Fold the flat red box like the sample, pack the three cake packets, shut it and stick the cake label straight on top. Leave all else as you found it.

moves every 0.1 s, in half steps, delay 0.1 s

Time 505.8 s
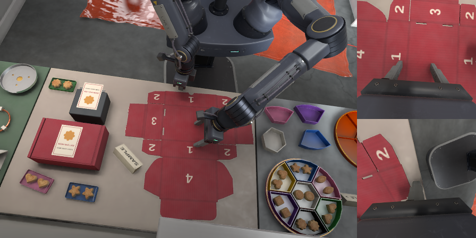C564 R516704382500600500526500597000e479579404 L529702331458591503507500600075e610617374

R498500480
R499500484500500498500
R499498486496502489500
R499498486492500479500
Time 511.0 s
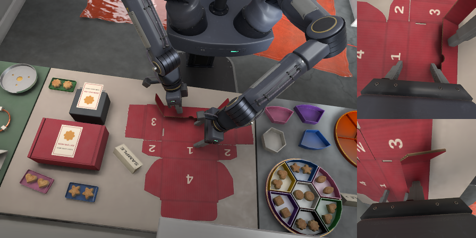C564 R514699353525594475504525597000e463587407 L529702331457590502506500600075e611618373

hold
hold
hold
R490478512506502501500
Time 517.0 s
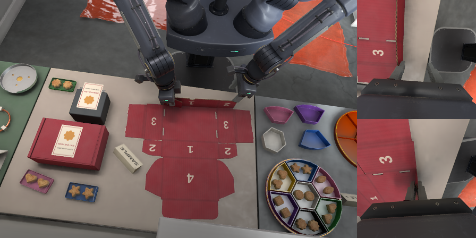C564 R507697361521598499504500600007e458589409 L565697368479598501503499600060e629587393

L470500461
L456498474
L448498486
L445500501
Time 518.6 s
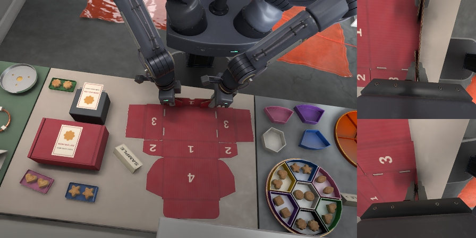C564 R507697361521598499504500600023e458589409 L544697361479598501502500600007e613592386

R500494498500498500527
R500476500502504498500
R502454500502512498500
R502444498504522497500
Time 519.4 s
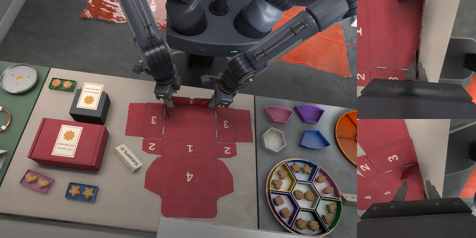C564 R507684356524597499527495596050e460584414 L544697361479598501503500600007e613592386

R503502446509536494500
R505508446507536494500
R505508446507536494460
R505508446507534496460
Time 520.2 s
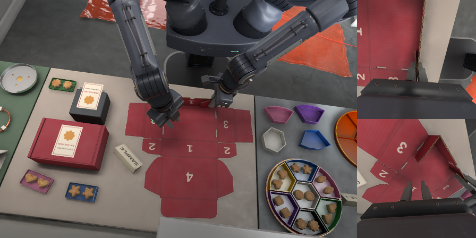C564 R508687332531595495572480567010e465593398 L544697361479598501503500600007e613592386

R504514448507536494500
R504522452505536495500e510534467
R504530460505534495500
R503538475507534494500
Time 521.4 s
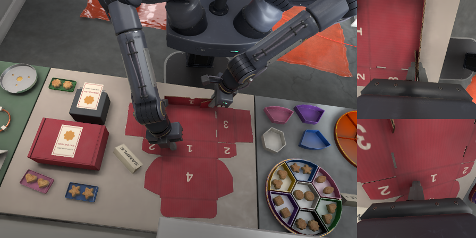C564 R509702318534593485594466500000e469603388 L544697361479598501503500600007e613592386

hold
L501500504500502500540
L501500504500504500540
L500498500500504500540
L501494494500502500540
L499486486500500500531
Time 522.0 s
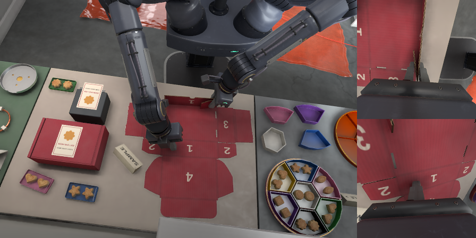C564 R509703318534593485594466500000e469603388 L544697361479598501504500600027e614592386

L498478482
L498474482
L501472485
L500460492
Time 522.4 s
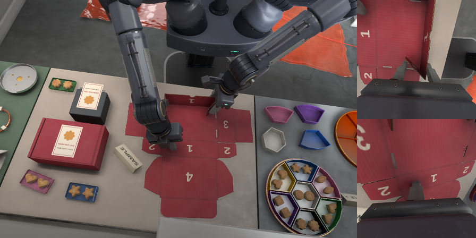C564 R509703318534593485594466500000e469603388 L544692356479598501504500600051e614592386

L501448494500498500500
L506450480502484498500
L515462462503470495500
L525484452505462495500
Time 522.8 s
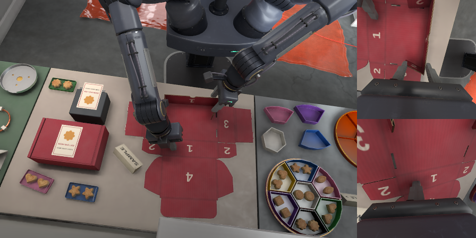C564 R509703318534593485594466500000e469603388 L544683353480598500496499600051e615588389

L534502448505460495460
L542514448503460495460
L543516450503460495460
L540516449503462495500
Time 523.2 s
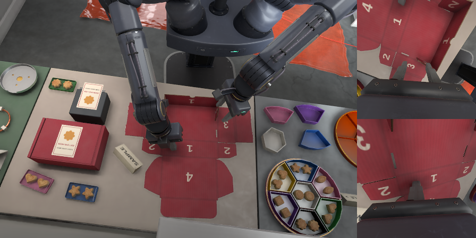C564 R509703318534593485594466500000e469603388 L552683342484599498467497594049e615590388

L540518449503462493460
L540516449503460493473
L541516451503460495500
L542518448503462495500
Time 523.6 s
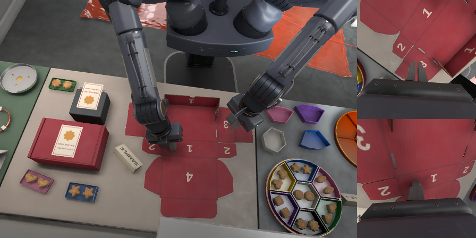C564 R509703318534593485594466500000e469603388 L562688329490599497437496578000e613594385

L539520451503462495500
L535528454503460493500
L531536463503462493500
L520542478503462495500
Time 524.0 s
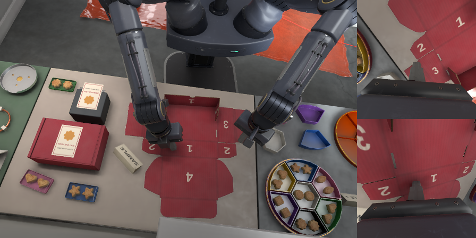C564 R509703318534593485594466500000e469603388 L569693320494600497420497560000e610601380

L510542490503460495500e484534483
L504536497503460495500
L500528500503464495500
L500518500501474496500
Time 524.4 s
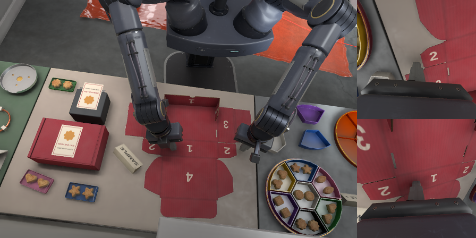C564 R509703318534593485594466500000e469603388 L571701318498600499406499533000e606606378

L500514502502486498500
hold
L500502502
hold
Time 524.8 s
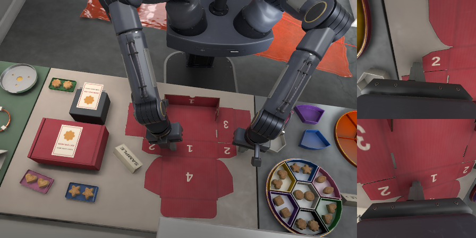C564 R509703318534593485594466500000e469603388 L571704318500600500403500524000e605607377

hold
L494502501
L488502502
R503510504 L482500502
L482500502498500500500
L490500500489500504500
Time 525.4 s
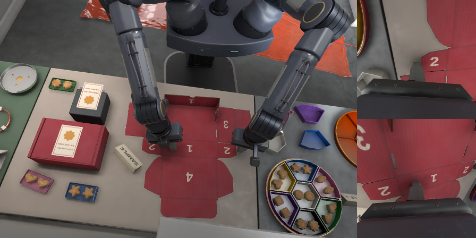C564 R509703318534593485594466500000e469603388 L569704318501600500403501524000e603608377

L490498500477502509500
L490496500471502510500
L490494500469500508500
L490494500471498510500
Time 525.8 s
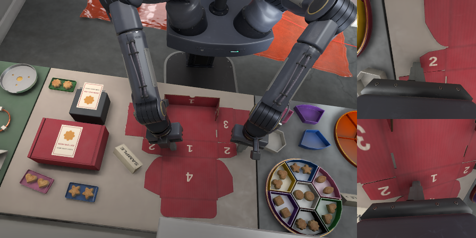C564 R509703318533593485594466500000e469603388 L569703318497599484403501523000e605599382

R503510504 L488492500476494511500
L488490502480488514500
L488490502483482516500
L488490502487480515500
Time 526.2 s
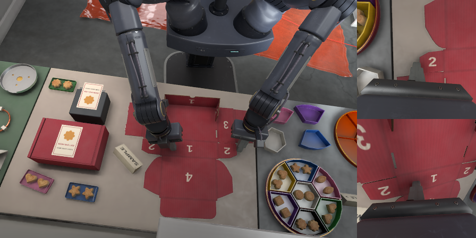C564 R509703318533593485594466500000e469603388 L568702317492594467401497516000e603593386

L486488503491478516500
L487484505496480519500
L487480505498482521500
L485478505499486525500
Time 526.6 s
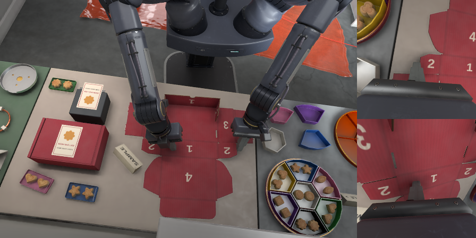C564 R509703318533593485594466500000e469603388 L567700317488591461401486499000e602590388

L480474504500492529500
L470470504500496529500
L460470504499500527500
L448476507506506517500
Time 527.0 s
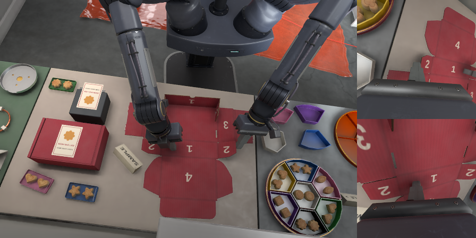C564 R509702318533593485594466500000e469603388 L563694318473587459406468493000e612589389

L451482508511508506500
L449488509514512497500
L446496505513518493500
L449508502513518493500
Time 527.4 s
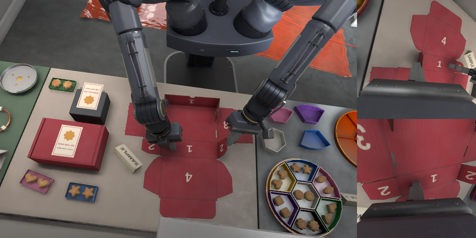C564 R509703318533593485594466500000e469603388 L552691319468589469406465497000e610593386

L453516501513514493500
L457526501509510496500
L461534500506506499500
L475532497505504503500
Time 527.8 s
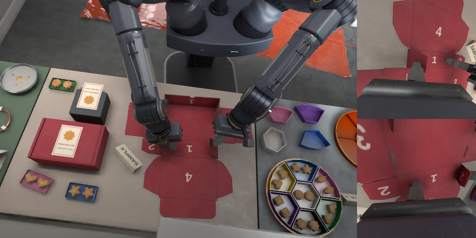C564 R509703318533593485594466500000e469603388 L542695319469593480405469504000e604601381

L486524493504504507500
L492522489502504510500
R501506504 L492520489502506510500
R487480505503496505500 L494512493
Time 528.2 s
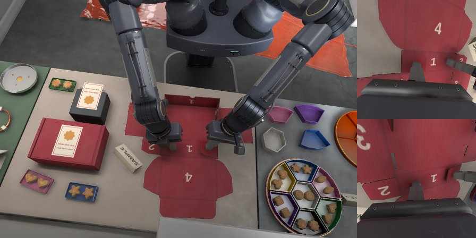C564 R508702318533593485594466500000e469603388 L539701318463592484407464507000e605608377

R467456507504494511500 L497510496
R434460507504490518500 L500510502500500500500
R406480511506486521500
R396500511509486523500
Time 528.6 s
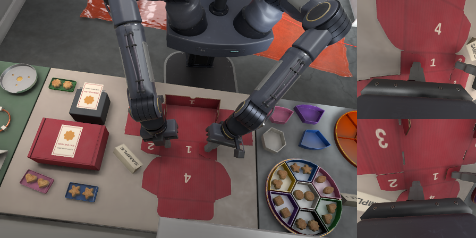C564 R498696319525596490597475504000e469599391 L538701317462591484408462507000e606609377

R396508509507488525500
R418520509507488525500
R444530507507488523500
R472532504506488519500
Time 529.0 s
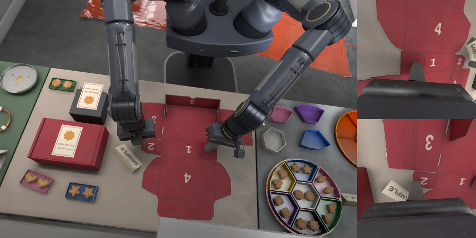C564 R477700321506600497599494513000e469601390 L538701317462591484408462507000e606608377

R492526502505492513500
R502514500502496508500
hold
hold
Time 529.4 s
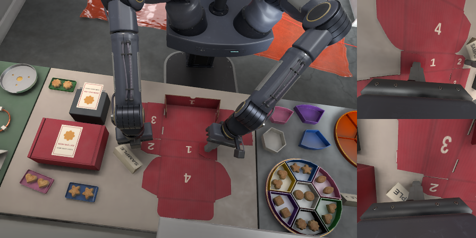C564 R476704321500600500598500517000e471603387 L538701317462591484408462507000e606609377

R505500503500504500500
R509500504500508500500
R513500503
R517500503498502498500
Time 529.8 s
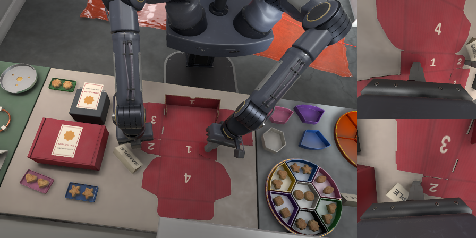C564 R477704322500600500599500514000e472602387 L538701317462591484408462507000e606608377

R515500501487500497500
R515498501476500495500e481478524
R513496501472500494500
R514496499472500494500
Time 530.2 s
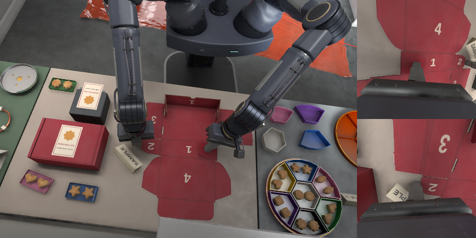C564 R477703322500599488599501513000e469598392 L538701317462591484408463507000e606608377

R514494499474502493500
R516492499476508491500
R515492501477514488500
R515490501481516488500
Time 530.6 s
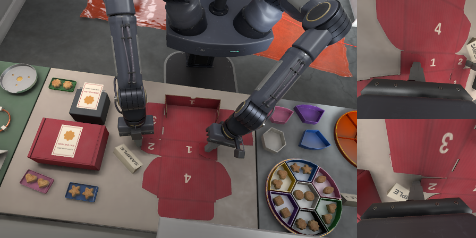C564 R478703321503595470600499508000e468593397 L538701317462591484407463507000e606608377

R515490501487520486500
R515490501490522484500
R516486501494522481500
R517480503496520478500
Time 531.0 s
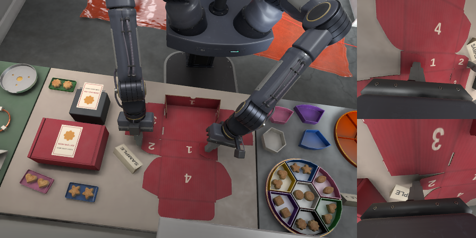C564 R478701321506592461599490493000e467590399 L538701317462591484407463507000e606608377

R519476502497514474500
R523474501496508472500
R533472499496504470500
R542470497496502472500
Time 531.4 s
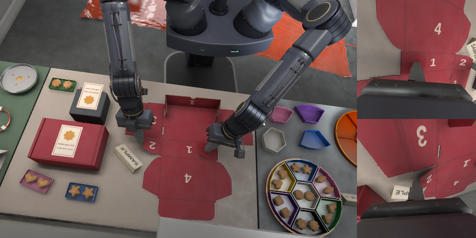C564 R480696322518589457595473483000e459592405 L538701317462591484407463507000e606608377

R553476499504496481500
R554480503511492494500
R556488503515486501500
R553496497513484505500
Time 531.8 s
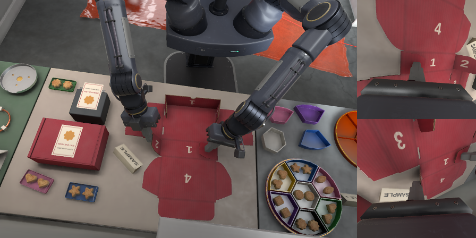C564 R491691321528588462592464485000e460592403 L538701317462591484408463507000e606608377

R550506496513484505500
R552516495513484505500
R544526497509490504500
R538532498506496501500
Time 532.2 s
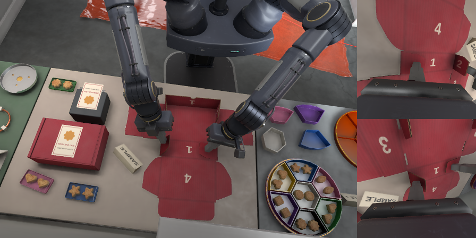C564 R502694320528593475595469493000e467595396 L538701317462591484408463507000e606608377

R525530495505496495500
R514526491502496491500 L499508504
R508522490502496489500 L501500504
R508520490502494491500 L501488504e506498501
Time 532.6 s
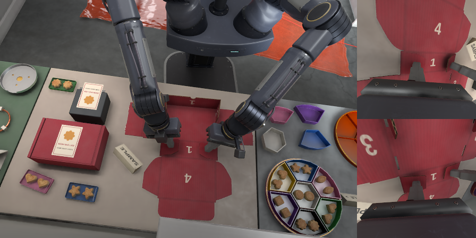C564 R507700319533592479594466495000e466601391 L538701317462591484408463507000e606608377

R507512493 L503474504e509492502
R504510499 L505464503
L502460508498510498500
L497460517495522497540
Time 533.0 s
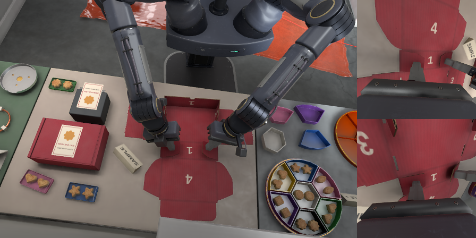C564 R507701318536591481593463497000e465603390 L539695317462591485407463508000e608605378

L495464526493532495540
L493470534493536493540
L490476539493536493540
L486482542493536493540
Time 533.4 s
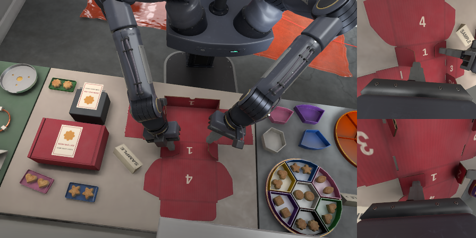C564 R507701318536591481593463497000e465603390 L537688323463592489411468532000e609601380

L486486542491536496540
L484488542491536496540
L484494542493536493540
L480498543493536493540
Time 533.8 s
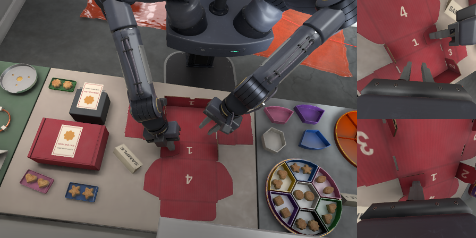C564 R507701318536591481593463497000e465603390 L534686332464593493422474556041e609598382

L482502541493536493536
L481506539493536493500
L480512541493536495500
L483518536493536495500
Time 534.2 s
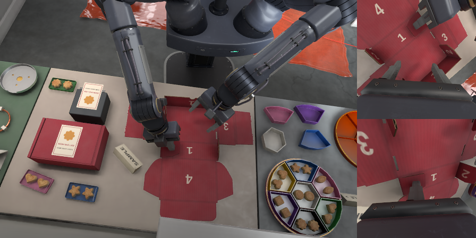C564 R507701318536591481593463497000e465603390 L529687341468595497439482577084e607598382

L487528527493536493500
L490536522493536493500
L495540513493536493500
L499538504493536495500e494534483
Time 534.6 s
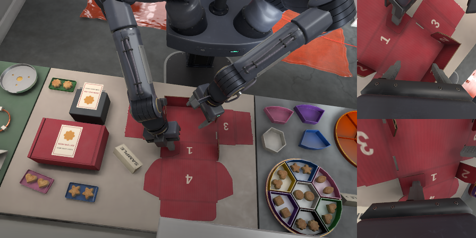C564 R507701318536591481593463497000e465603390 L526693346471596500462489592084e603602380

L500534502491536496500e495532485
L502530502491536494500e493528487
L500522500493534493500e490522492
L502518500493534495500
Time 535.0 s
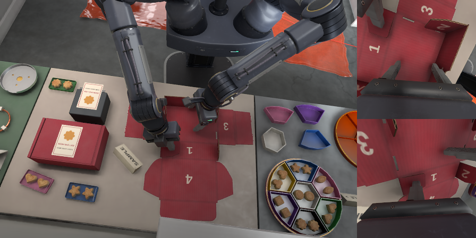C564 R507701318536591481593463497000e465603390 L526701346476597501488496599084e602608377

L502516502493528495500
L500514500495520497500
L498516500
L498518500500504500500
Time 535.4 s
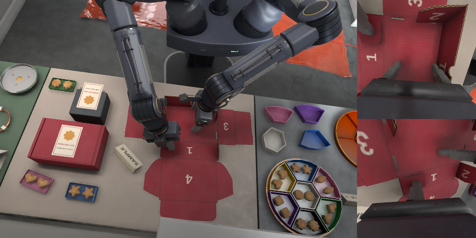C564 R507701318536591480593463497000e466603390 L527702346480598501506500600084e601609377

hold
hold
R500488498507498507500
R493466493515498515500
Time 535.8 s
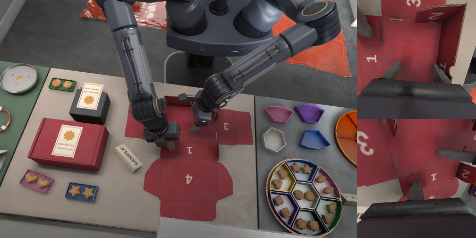C564 R507701318534592483594465497000e467603390 L527702346480598501506500600084e601609377

R484450483519498521500 L498518500
R476452474521498520536
R471472459520496518500
R470490453518496519500
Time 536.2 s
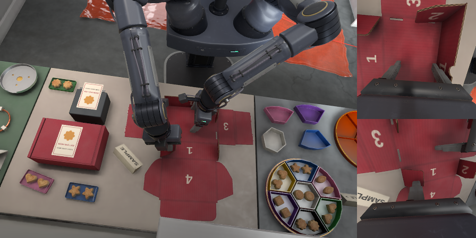C564 R502692311521598498598479494000e477604384 L527702346480598501506500600084e601609377

R477506478519496521500
R483516508519498521500
R492520528519498521500
R498522539518496519500
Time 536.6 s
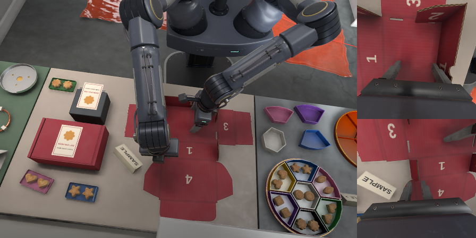C564 R498695311506599512600495495036e485611377 L527702346480598501506500600084e601609377

R501512526510498510500
hold
R500498502
R500500502500500500497
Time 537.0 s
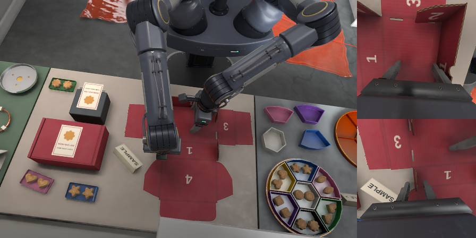C564 R498697314501599517600500495036e487611377 L527702346480598501506500600084e601609377

hold
hold
R500498500
R500498500500500500497
